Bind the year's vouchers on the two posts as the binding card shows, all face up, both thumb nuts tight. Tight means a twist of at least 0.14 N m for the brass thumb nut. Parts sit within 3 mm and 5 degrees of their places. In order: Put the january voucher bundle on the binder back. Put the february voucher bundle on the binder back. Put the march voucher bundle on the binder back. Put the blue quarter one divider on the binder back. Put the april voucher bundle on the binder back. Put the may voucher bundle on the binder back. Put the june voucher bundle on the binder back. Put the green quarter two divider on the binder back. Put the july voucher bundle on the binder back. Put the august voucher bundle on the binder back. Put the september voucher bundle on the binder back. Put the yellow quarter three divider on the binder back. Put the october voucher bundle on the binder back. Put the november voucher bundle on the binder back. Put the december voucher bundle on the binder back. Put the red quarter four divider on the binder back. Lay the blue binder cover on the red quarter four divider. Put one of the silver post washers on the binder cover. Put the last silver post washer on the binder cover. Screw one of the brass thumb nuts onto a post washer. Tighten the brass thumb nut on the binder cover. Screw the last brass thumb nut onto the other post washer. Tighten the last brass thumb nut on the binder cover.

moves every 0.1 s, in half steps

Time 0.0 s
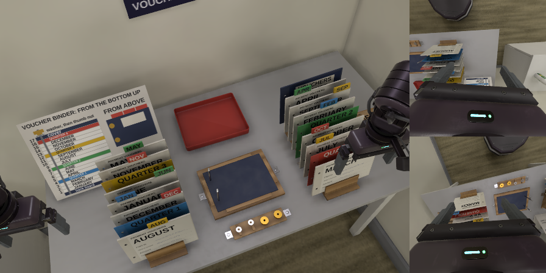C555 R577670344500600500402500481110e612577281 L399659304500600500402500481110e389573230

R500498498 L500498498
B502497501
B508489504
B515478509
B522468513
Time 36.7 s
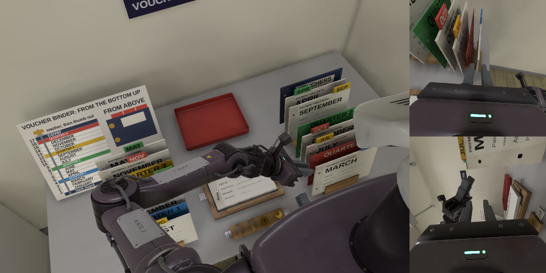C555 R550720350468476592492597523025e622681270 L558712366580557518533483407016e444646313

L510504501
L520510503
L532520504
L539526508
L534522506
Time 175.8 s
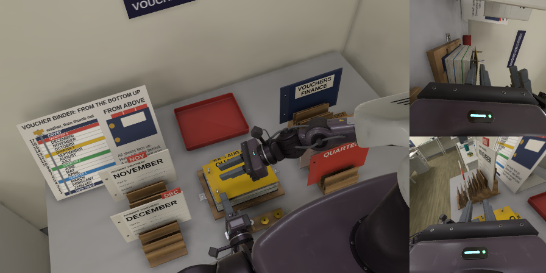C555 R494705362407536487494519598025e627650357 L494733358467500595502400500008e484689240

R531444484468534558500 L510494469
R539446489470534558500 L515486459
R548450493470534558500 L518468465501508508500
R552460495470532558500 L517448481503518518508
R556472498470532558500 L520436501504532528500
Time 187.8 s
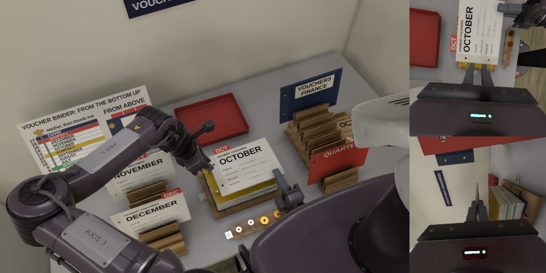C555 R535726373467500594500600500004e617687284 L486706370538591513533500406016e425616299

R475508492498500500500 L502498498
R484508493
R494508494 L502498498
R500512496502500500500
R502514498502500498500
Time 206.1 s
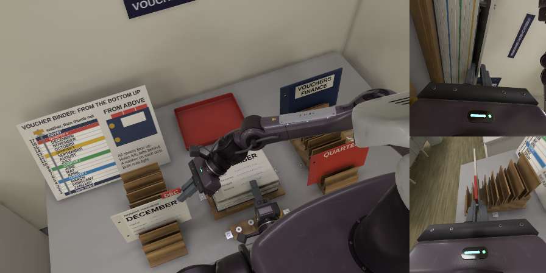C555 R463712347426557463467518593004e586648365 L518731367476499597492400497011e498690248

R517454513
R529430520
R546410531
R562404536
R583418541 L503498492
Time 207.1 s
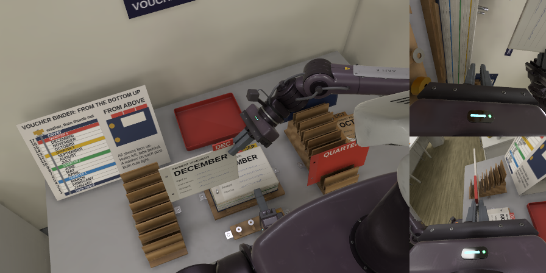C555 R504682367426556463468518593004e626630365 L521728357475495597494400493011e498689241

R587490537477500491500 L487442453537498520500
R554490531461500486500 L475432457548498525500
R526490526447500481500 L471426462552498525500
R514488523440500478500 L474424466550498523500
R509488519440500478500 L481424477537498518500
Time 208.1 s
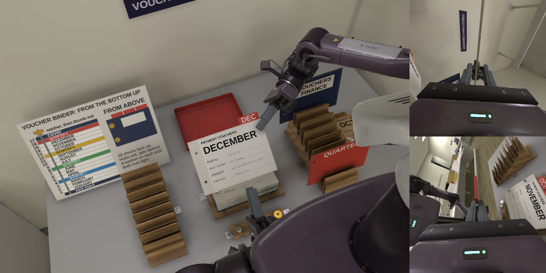C555 R520678379438533429481581555004e611625370 L514698346481443580519418446025e492689240

R500498496498500500500 L500496498
hold
L498500498
hold
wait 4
R500498494
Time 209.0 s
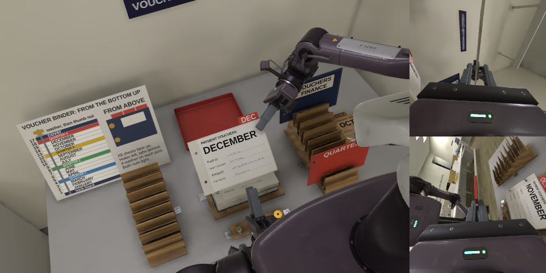C555 R520678379438533429481582554004e611625371 L514698346481443580519418446025e492689240

hold
hold
hold
L498494504
L495488514
L492480525
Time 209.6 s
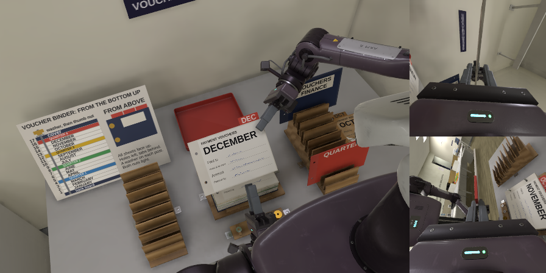C555 R520678379438533429481582554004e611625370 L513696348481443580519418446025e491689241

L492474531
R498498496 L492476527
L495484516500500500475
L496492506
L498498500
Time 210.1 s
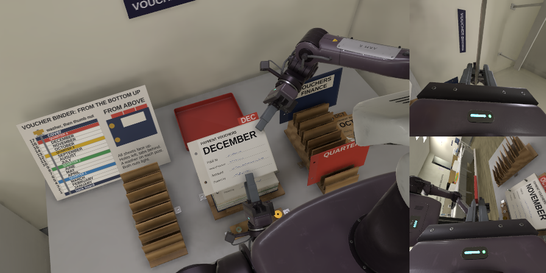C555 R520678379438533429481582554004e611625370 L512692354481443580519418446023e488690244

hold
hold
hold
R500498496500500500514
R500498496500500500512
hold
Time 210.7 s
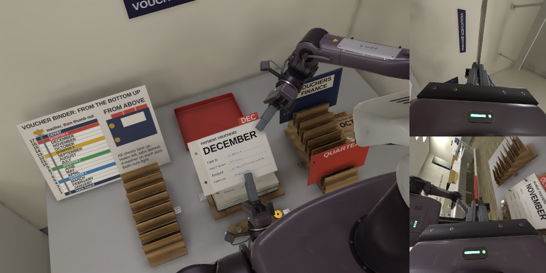C555 R520678379438533429481582554004e611625370 L512692354481443580519418445004e488690244

hold
hold
hold
R500498498
R504496504
R511492509
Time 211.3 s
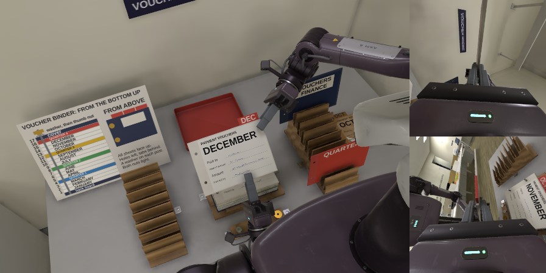C555 R521677380438533429481582554016e611624371 L512692354481443580519418446004e488690244

R519486521502500500500
R526482528508498499500 L500500498
R522482525522496501500 L504508504496500498500
R511490513536494502500 L509520509488500497500
R494510498548492501500 L515540519475500492500
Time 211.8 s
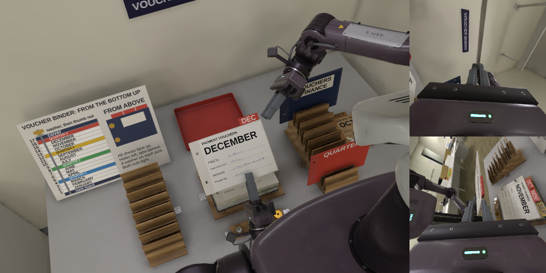C555 R526674386440543433479572566016e613616371 L513695356480447582518415450004e488690245

R473532486554490501500 L522558531465500486500
R452560475556492500500 L528570536459500485500
R438580470556492500500 L528576536455500485500
R432588466554492501500 L526576534457500485500
R428590465554492501500e470522506 L524572531461500486500
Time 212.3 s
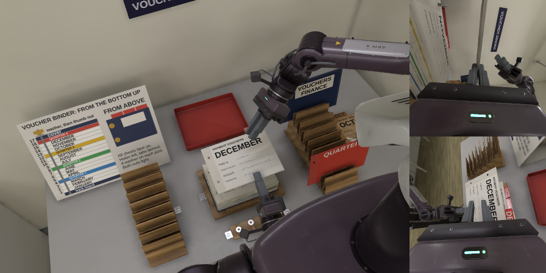C555 R513691381445572459472530591016e615620370 L520714365475485596505401485004e495690246

R432588466548494501500e457522511 L517560521473502492500
R436582468542494501500 L511546511484502495500
R444576474528496500500 L502530504
R452564477514498501500 L500516498
R467544486
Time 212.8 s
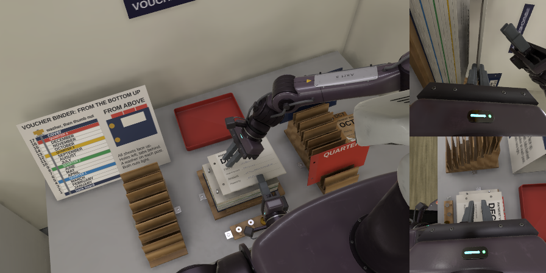C555 R497713374446582480467501594016e603627371 L523726369476500597500400500004e499690249

R481526491
R492512495
R498504494 L500498498
hold
hold
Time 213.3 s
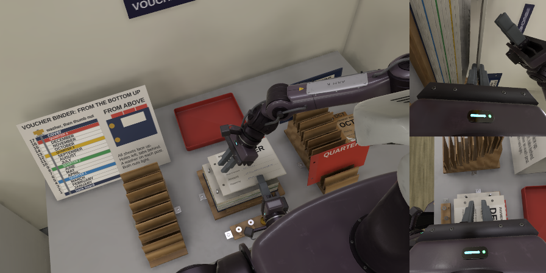C555 R494717373445582481467500594016e600630371 L523726369476500597500400500004e499690249

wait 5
R500498500
hold
hold
hold
L492496495502500496500
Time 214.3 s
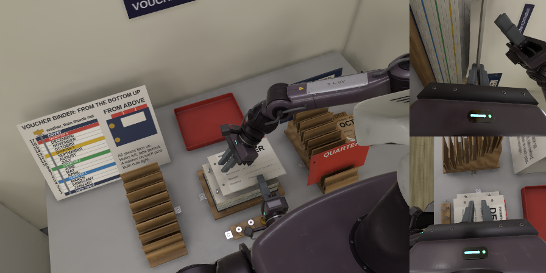C555 R494717373445582481467500594016e600630371 L523726369476500597500400500004e499690249

L483494491503500492500
L477494489503498492500
L475496488505498490500
L481500491
L492506495502500498500
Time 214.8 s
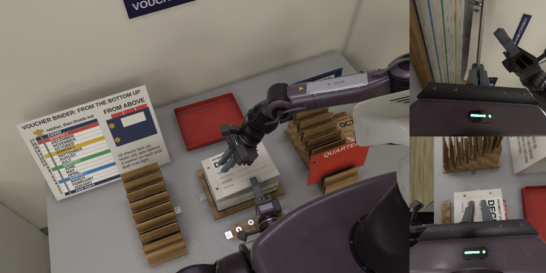C555 R494717373445582481467500594016e600630371 L517726367475499597492400497004e496689246

L498510498
L500514498
L500516498
L500516498
hold
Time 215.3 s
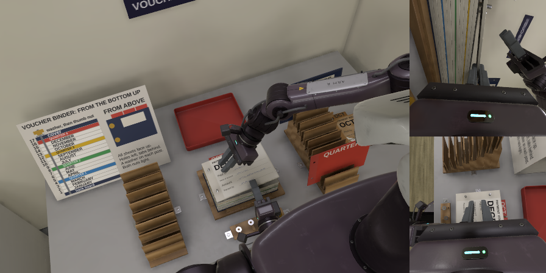C555 R494717373445582481467500594016e600630371 L518730367475499597492400497004e497690248

hold
L500498496
hold
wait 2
L500498498502500500514
L500498498502500500507
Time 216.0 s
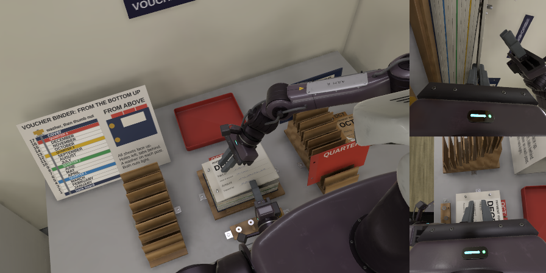C555 R494717373445582481467500594016e600630371 L518730367475499597492400497004e497690248

L498498498500500500500
hold
hold
hold
R499498492498504502509
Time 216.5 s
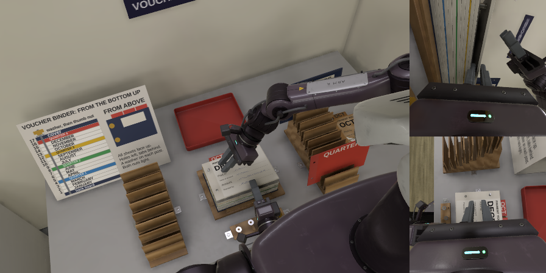C555 R494717373445582481467500594016e600630371 L517730367475499597492400497011e497690247

R497496484495510508500
R496492472487520521500
R497484460478530535500
R503478456471538544500 L502498494
R507470459469542548500 L505498486
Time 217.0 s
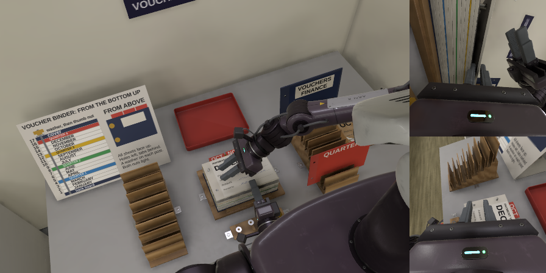C555 R494714365424563484487510599025e616640366 L517730367475499597492400497011e497690247

R512468465469544550500 L506496474
R518466471467546550500 L507490459e490500477
R529466478467546550500 L503476456502504504500
R539466483469544550500 L489458461503512512500
R545472487469544550500e536548436 L470442474506524524505
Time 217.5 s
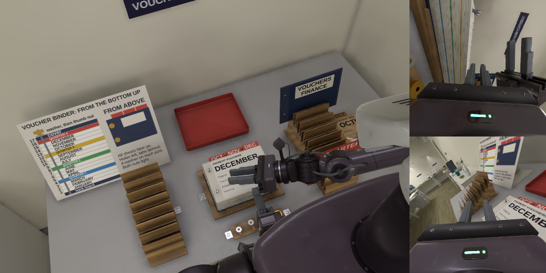C555 R501705359402520509517541590025e635655348 L518725357479498598496400497011e490689239

R550482491467546550500e520552435 L453434485508536536500
R554492491467546550500 L449434491511544545500
R559502490469546552500 L462438494511548549500
R567512490469546552500 L492450505511550549500
R577520487469546550500 L529464516511550547500
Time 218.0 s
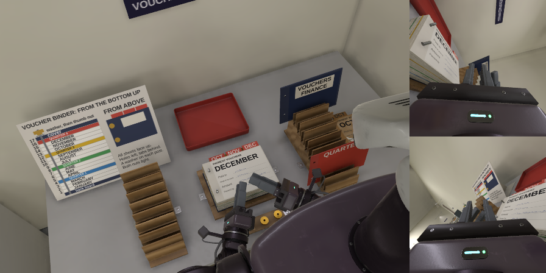C555 R517704357414485549522575563025e637671328 L509708356523489597533407482016e449677240

R585528487469546550500 L560476524511548547500
R591534482469546552500e471558366 L574484527511548549500
R593542478469544550500e470546342 L576490527511550549500
R595552476469544546500e459526334 L574494525509550550500
R581548477474536540500e455510359 L572496521509550550500
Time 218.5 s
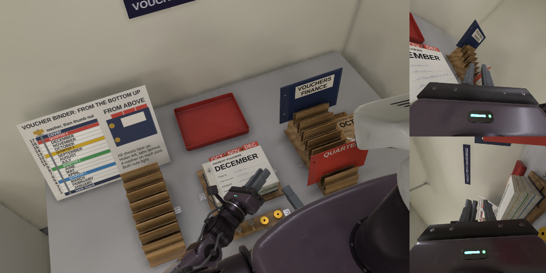C555 R541715352453473584502595531025e629683292 L527704363566501575556432452016e436670259

R557536478482526527500e459500398 L568500522509550550500
R535522488489516515500e474498440 L564502522509550550500
R516510495 L562502522509550550500
L557504520509548550500
L551502521509548550500
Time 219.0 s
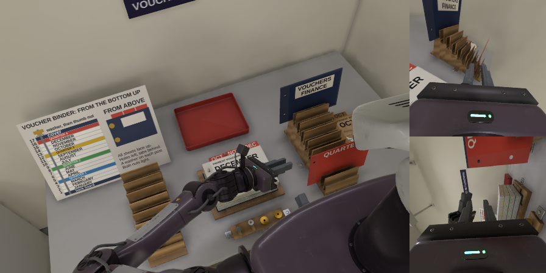C555 R550720349468476591493597523025e624683277 L544705369586532541550464421016e435663286

L545506519509544548500
L543510517507538540500
L537514512504526528500
L526512506503512514500
L516508501500504504500
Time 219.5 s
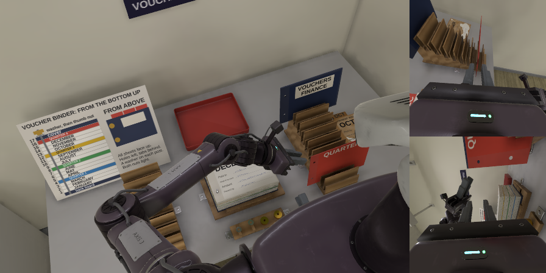C555 R550720349468476592493597523025e624683277 L555708373581556519533483407016e445654309

L508502497
hold
hold
hold
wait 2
L508504501
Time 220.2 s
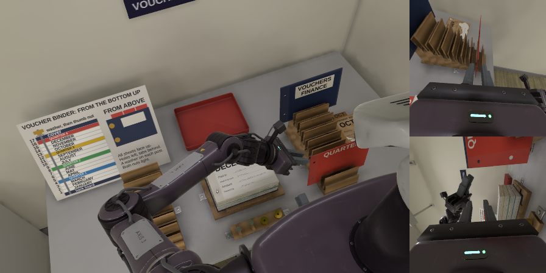C555 R550720349468476591493597523025e624683277 L556709373581556518533482407016e446655309

L518512503
L532520504
L541526507
L536522506
L524514502502500502484
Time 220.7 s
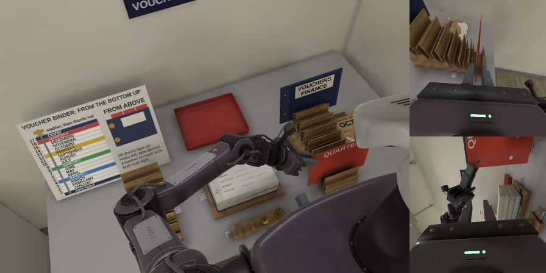C555 R550720349468476591493597523025e624683277 L564714375581556518533482407016e454657313

L510506501
L502500500500500500500
hold
hold
L500498498
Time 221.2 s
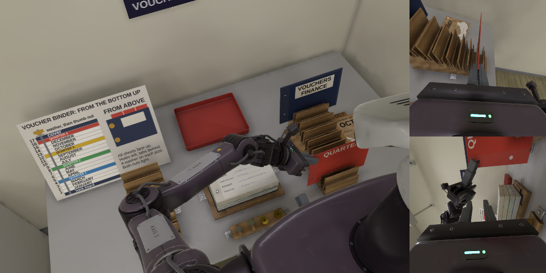C555 R550720349468476591493597523025e624683277 L565715375581557518533483407002e455658314

hold
L496490498
L492480499
L482460499
L470442498
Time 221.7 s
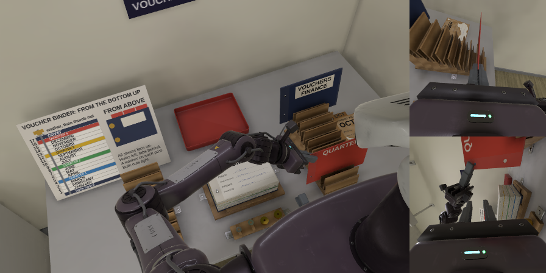C555 R550720349468476591493597523025e624683277 L563711375580557518533483407001e453656313

L458418499
L444406496
L429410489
L417424481
L402446472
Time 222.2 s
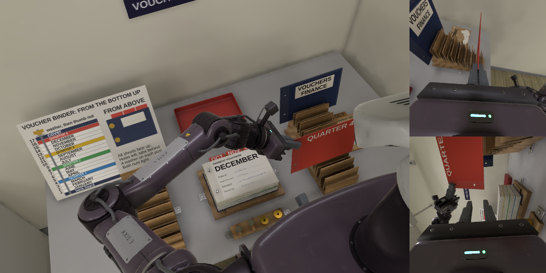C555 R550720349468476591493597523025e624683277 L546689374580557518533483407001e438645308

L389466463
L383478457
L383484457
L394486465494502496500
R502498500500500502500 L408488474484502493500
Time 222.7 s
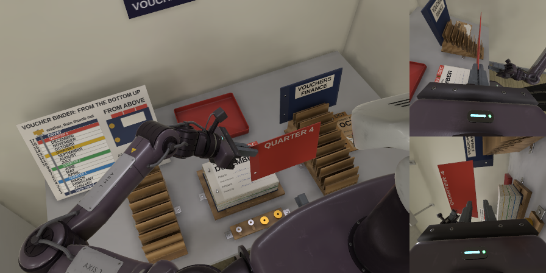C555 R549720349468476591493597523025e624683277 L515682364581556517532481407001e422637287

R500488504504500504500 L430490494469500488500
R499474510510500505500e492502497 L455490511455500485500
R495454518520500507500e485502489 L469490522447500481500
R494436524529500510500e479504487 L475488524443500480500
R494426526533500512500e475508490 L477488521445500480500
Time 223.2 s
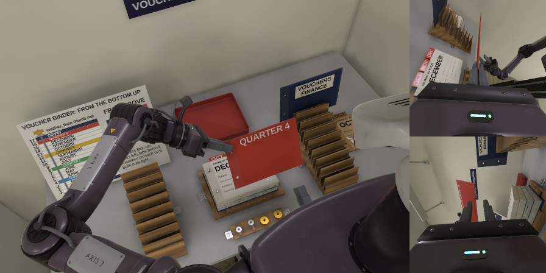C555 R548710353469461587487592537025e621683275 L501680367589546495527441424001e425634296

R493428522533500512500e474510500 L481488521451500481500e541466578
R497444514525500510500 L487490515463500486500e532462560
R499466508514500505500 L491490511480500493500
R500484502508500501500 L498496502490500497500
R502494500504500502500 L502498498
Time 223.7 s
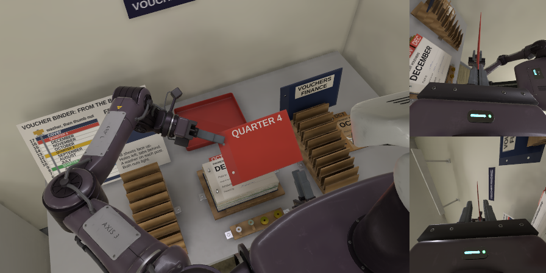C555 R547698357473443577482582554025e617685276 L498677371593533483519418445001e432627308

R502498500
L502498498
hold
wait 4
R502500498 L504498498
hold
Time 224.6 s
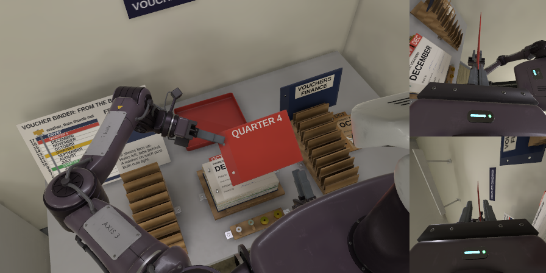C555 R547698358473442577481582554025e617685276 L498677371593533483519418445001e432627309

L504498496
hold
hold
R500494506
R497488514
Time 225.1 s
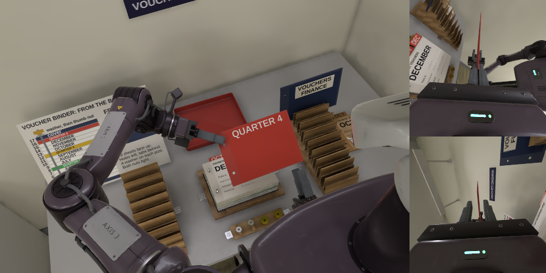C555 R547697359473442577481582554025e617685277 L498677371593533483519418445001e432628308

R494478524
R490474531
R492476527
R495484518500500500475
hold
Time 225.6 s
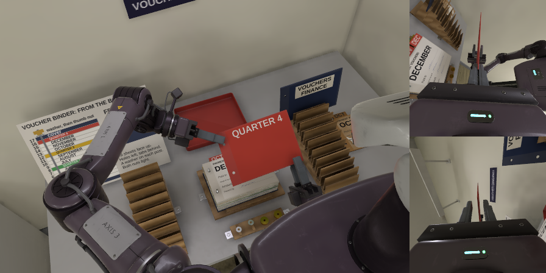C555 R544692366473443577481582554025e619686282 L498677371593533483519418445001e432628308

R500496500
R502498498
hold
hold
L502500498500500500515
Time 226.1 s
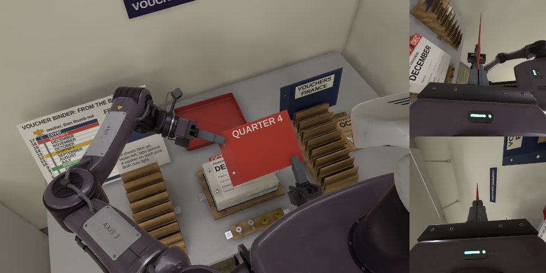C555 R544692366473443577481582554001e619686282 L498677371593533483519418445001e432628308

L502498498
hold
hold
hold
hold
L502498498
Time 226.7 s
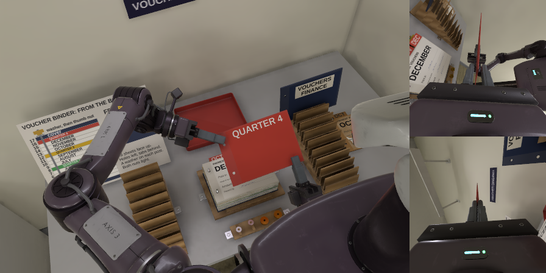C555 R544692365473443577481582554001e619686282 L498677371593533483519418445016e432628308

L494496500e500484504
L482492501500500502500e500472506
L466484504502500504500e501460508
R500500498500500500500 L456480505509502509500
R498508502494500498500 L464486502519508521500
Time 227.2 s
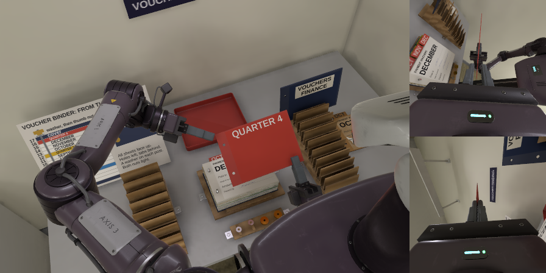C555 R544692366473443578482582554001e619686282 L489674373591539483522422441016e431619309

R496522506488500495500 L480494499530512534500
R491542511475500492500 L492514495539514544500
R485560517463500488500 L497534492543516547500
R483570519459500485500 L497554488543516547500e484496473
R481576521457500485500 L497566488543516549500
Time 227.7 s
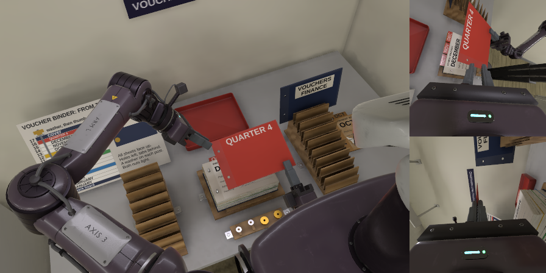C555 R540707370469471591491596527001e621685282 L487683371565576494536463415016e427612302

R481576519457500485500 L497570488541514547500
R485572517461500486500 L495568492539514544500
R491560511471500492500 L497572492530510534500
R494548506484500495500 L500570494519506523500
R498530502492500499500 L500554498511504511500
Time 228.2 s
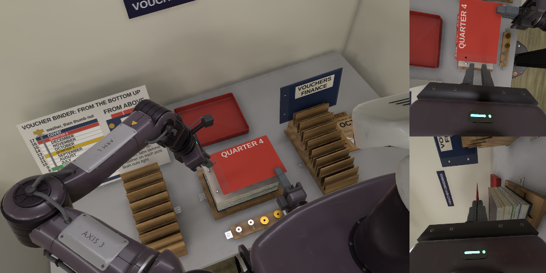C555 R537724374467499595500600501001e620686283 L486703370539591513533499406016e424615299

R502516500 L500534500
R502506498 L500516498
R502502498 L502506496
hold
hold
hold
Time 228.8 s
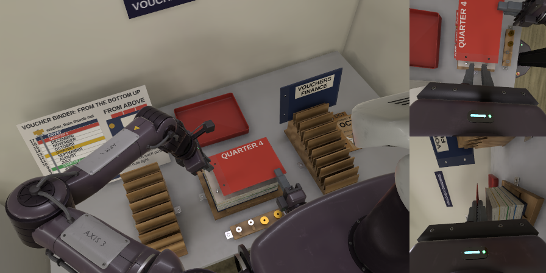C555 R537726374467500595500600500001e619686283 L486706370538591514533500406016e424617299

hold
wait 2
R496498496502500498500 L513494509500498496500
R488498493502500496500 L525490522499498492500
R479496489502500494500 L545484543501500488500
R477498489501500492500 L562478560501500482500
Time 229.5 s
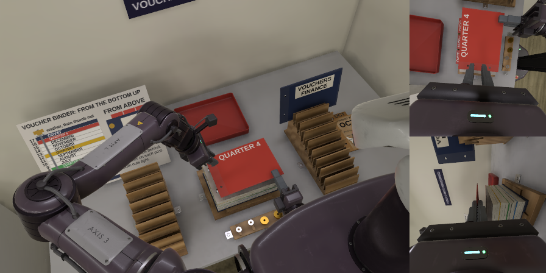C555 R534726373467500595503600501001e617687283 L491704375543589514533499406016e427618303

R484502493 L570474568501498478500
R492504497500500498500 L573472571501496478500
R498506496 L575470571503498478500
R502510498 L575470571503498478500
R502512498 L573470571503498478500
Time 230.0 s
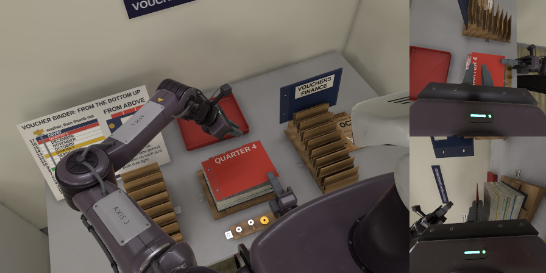C555 R531727372467501595506600501001e614688283 L511697395561578515534492406016e439622317

R502512498 L571472572503498478500
L571470572503498478500
L571470570501496478500
L571470570501496478500
L566472564503498480500
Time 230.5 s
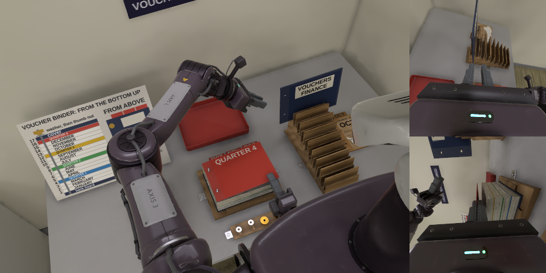C555 R531729372467501595506600501001e613688283 L530689415576563517533485407016e459626329

L547480545503498486500
L528488526501498490500
L511492509
L504496502
hold
